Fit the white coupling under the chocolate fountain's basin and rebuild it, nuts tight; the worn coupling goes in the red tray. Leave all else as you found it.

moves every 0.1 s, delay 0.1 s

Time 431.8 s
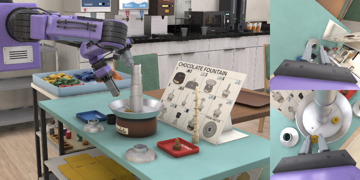C513 R484597642550587494488499401025e483527569 L495580731536584460557446438026e394522734

R540510500
R531512498e498509491
R518513499e498510496
R507510500e499507498
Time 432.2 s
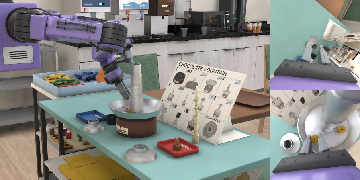C513 R495601642549587494488500401025e482529567 L495580731536584460557446438026e394522734

R502507499
hold
hold
R500500500
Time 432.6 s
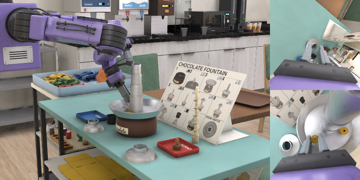C513 R495603642550587494488500401025e482530567 L495579731536584460557446438026e394522734

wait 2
R500500500
R500502500
R501504500
R500506500
R500506500
